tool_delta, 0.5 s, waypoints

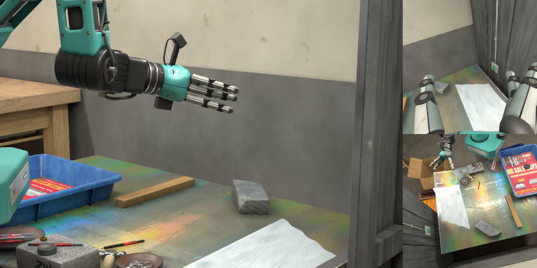R 26 188 1293, 86 21 46, 44 13 -89, 106, tips 0 -64 122, 19 86 109, 0 62 123, -19 86 109. Camera 557, 0 21 98, 100 0 0

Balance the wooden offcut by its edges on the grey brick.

R452427535505484492472t500517499i500500500m500481499r500500500
